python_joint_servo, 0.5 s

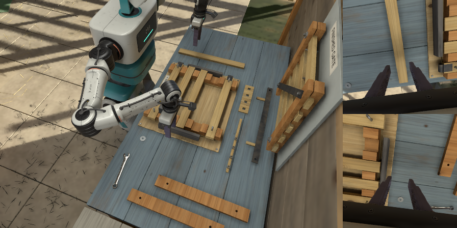R joints 90 72 -82 117 94 -97 46, 389 -330 129, 0 0 -100, 0 -100 0, 48. L joints 83 84 -76 136 94 -95 53, 302 323 113, 0 0 -100, 1 -100 0, 54. Torso joints 362. Base. Camera 594 -849 1023, -21 55 -81, 93 36 0
right.servo_j([1.573, 1.248, -1.436, 2.040, 1.637, -1.692, 0.797])
right.gripper.move(0.048)
left.servo_j([1.440, 1.464, -1.331, 2.369, 1.644, -1.656, 0.920])
left.gripper.move(0.054)
torso.move(0.362)
base.move(0.000, 0.000, 0.000)

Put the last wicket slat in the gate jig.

right.servo_j([1.571, 1.249, -1.438, 2.041, 1.635, -1.689, 0.797])
left.servo_j([1.369, 1.330, -1.472, 2.189, 1.474, -1.515, 0.873])
torso.move(0.363)
